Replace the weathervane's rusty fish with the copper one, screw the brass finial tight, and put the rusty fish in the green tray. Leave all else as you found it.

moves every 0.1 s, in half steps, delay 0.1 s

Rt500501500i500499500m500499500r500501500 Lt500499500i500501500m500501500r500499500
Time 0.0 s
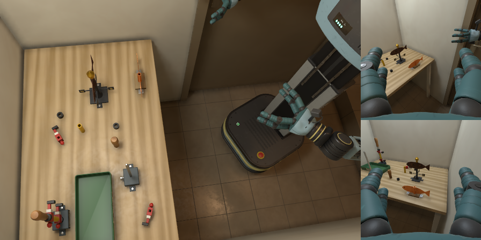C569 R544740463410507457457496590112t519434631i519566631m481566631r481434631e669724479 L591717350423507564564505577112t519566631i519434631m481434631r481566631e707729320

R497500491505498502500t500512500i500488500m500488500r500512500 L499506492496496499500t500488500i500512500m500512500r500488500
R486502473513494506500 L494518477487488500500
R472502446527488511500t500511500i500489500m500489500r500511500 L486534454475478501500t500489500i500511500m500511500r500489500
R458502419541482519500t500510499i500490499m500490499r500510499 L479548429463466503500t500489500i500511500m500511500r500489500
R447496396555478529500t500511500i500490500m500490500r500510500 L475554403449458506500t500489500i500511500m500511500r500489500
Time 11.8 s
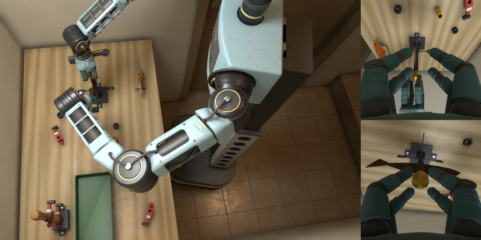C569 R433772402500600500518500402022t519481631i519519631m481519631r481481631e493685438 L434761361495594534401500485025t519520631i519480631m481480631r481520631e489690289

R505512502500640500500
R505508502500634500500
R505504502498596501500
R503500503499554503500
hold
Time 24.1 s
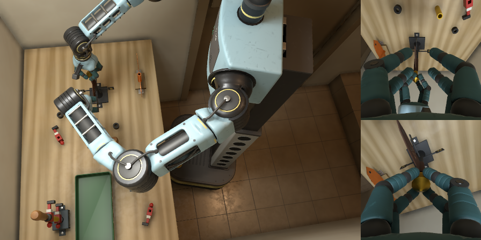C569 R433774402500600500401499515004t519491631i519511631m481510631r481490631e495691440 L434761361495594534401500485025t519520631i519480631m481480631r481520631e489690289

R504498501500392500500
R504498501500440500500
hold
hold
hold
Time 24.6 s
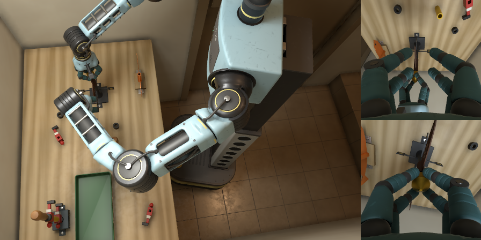C569 R433774402500600500409500458004t519490631i519510631m481510631r481489631e495692440 L434761361495594534401500485025t519520631i519480631m481480631r481520631e489690289

hold
R505498502500512500500i500499500m500500499r500501500
R505498502500528500500t500497500i500502500m500503500r500498500
R505498502500568500500t500494500i500505500m500506500r500495500
R505498502500608500500t500493500i500506500m500506500r500494500e499494492
R505498502500638500500i500506500m500505500r500494500
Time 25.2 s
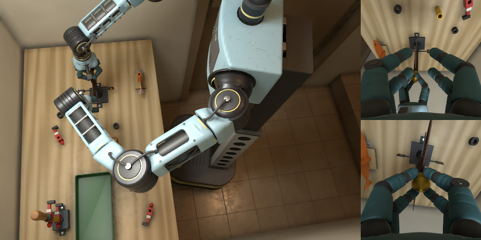C569 R433774402500600500404500471007t519488631i519512631m481512631r481488631e495692440 L434761361495594534401500485025t519520631i519480631m481480631r481520631e489690289

R503498503500652500500
R503498503500656500500m500501500r500498500
R505498502498658501500
R505498502501658502500
R503498503501658502500
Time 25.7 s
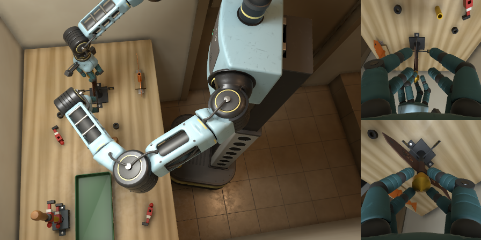C569 R433774402500600500434500575018t519483631i519517631m481517631r481483631e494690439 L434761361495594534401500485025t519520631i519480631m481480631r481520631e489690289

R503498503500658500500i500499500r500501500
R503498503498656501500
R505498502498656501500
R505498502500656500500
R505498502500658500500
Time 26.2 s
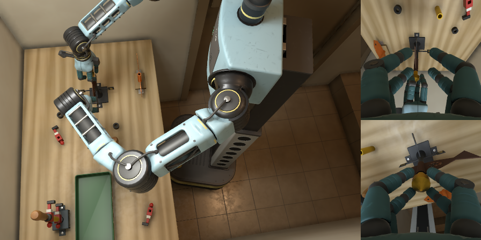C569 R433774402500600500527500596018t519483631i519517631m481517631r481483631e494690439 L434761361495594534401500485025t519520631i519480631m481480631r481520631e489690289

R504498501500658500500
R504496501500658500500
R504496501500658500500
R503498503500656500500
R503498503500656500500
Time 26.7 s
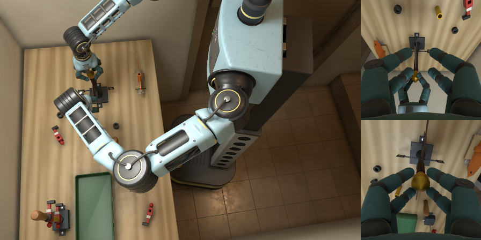C569 R433774402500600500598500518018t519483631i519517631m481517631r481484631e494690439 L434761361495594534401500485025t519520631i519480631m481480631r481520631e489690289

R503498503500656500500
R505498502500658500500e502494493
R505498502500658500500
R505498502500658500500
R505498502500658500500
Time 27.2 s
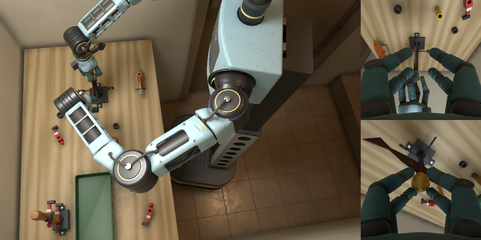C569 R433774402500600500560500420018t519483631i519516631m481517631r481484631e494689439 L434761361495594534401500485025t519520631i519480631m481480631r481520631e489690289

R505498502500656500500
R505498502498656501500
R505498502498648501500
R503498503500608500500
R503498503500562500500
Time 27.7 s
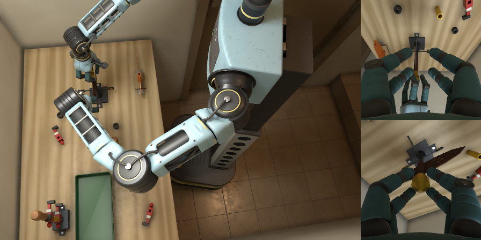C569 R433774402500600500456500410018t519483631i519516631m481517631r481484631e494688439 L434761361495594534401500485025t519520631i519480631m481480631r481520631e489690289

hold
hold
hold
R505498502
hold
hold
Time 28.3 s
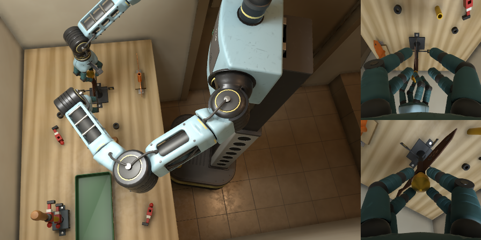C569 R433774402500600500434500425018t519483631i519516631m481517631r481484631e494688438 L434761361495594534401500485025t519520631i519480631m481480631r481520631e489690289

R505498502500488500500t500505500i500495500m500495500r500505500
R505498502500470500500
R505498502500430500500t500505500i500495500m500495500r500505500
R505498502500390500500t500502499i500496499m500496499r500504499
R504498501500362500500t500507497i500488495m500488495r500512495
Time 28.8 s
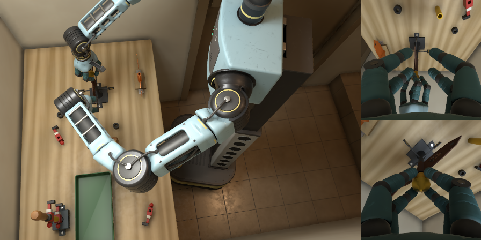C569 R433774402500600500452500412008t519488631i519512631m481513631r481488631e494688438 L434761361495594534401500485025t519520631i519480631m481480631r481520631e489690289

R504498501500348500500t500511495i500482491m500483491r500517491
R504496501500344500500t500512494i500480490m500481490r500519490
R505496502500342500500r500518491
R505494502500342500500t499510496m500484492
R505494502500342500500t499510496i500482491m500484492r500518491
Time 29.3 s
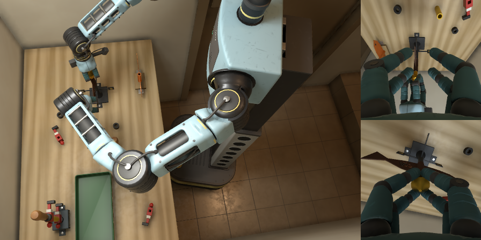C569 R433774402500600500554500416000t519492629i519508630m481507629r481492629e494689439 L434761361495594534401500485025t519520631i519480631m481480631r481520631e489690289

R505494502500342500500
R505494502500342500500
R505494502498342501500t499509496i500483491m500485492r500516492
R505494502498342501500t499508497i500485493m500486494r500515493
R505494502499342503500t499507497i500486493m500488494r500514494
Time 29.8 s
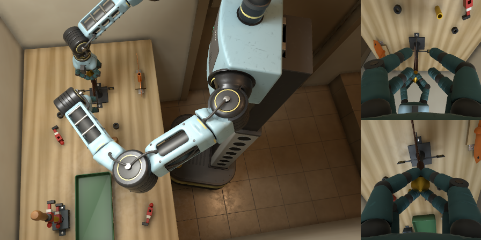C569 R433774402500600500599499511000t519493629i519508630m481507629r481492630e494690439 L434761361495594534401500485025t519520631i519480631m481480631r481520631e489690289

R504496501501344502500r500513494
R504496501501344502500t499506498i500488495m500489495r500512495
R504496501500342500500t499505498i500489495m500491496r500511495
R504496501500342500500t499504498i500490496m500492496r500510496
R504496501500342500500t499504499i500491497m500493497r500508497
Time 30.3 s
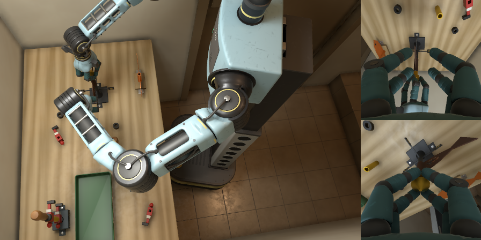C569 R433774402500600500534500594000t519492630i519509630m481507630r481491630e494690440 L434761361495594534401500485025t519520631i519480631m481480631r481520631e489690289

R504496501500342500500t499503499i500493497m500494497r500507497
R504496501500342500500t499502499i500493497m500495498r500506498
R504496501500342500500t499502499i500495497m500496498r500505498
R504496501500342500500t499501500i500496498m500497499r500504499
R504496501500342500500r500503499
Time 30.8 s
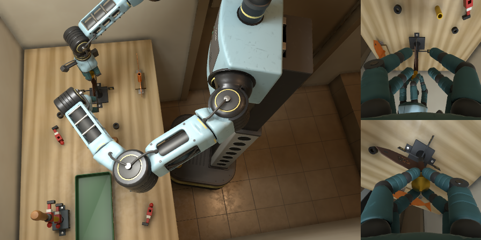C569 R433774402500600500431500572001t519492630i519509631m481509630r481491630e494691440 L434761361495594534401500485025t519520631i519480631m481480631r481520631e489690289

R504496501500342500500
R504496501500342500500t499501500i500496499m500497499
R504496501500350500500t499500500i500497499m500498499r500502499
R504496501500392500500i500498499
R504498501500440500500m500499500r500501500
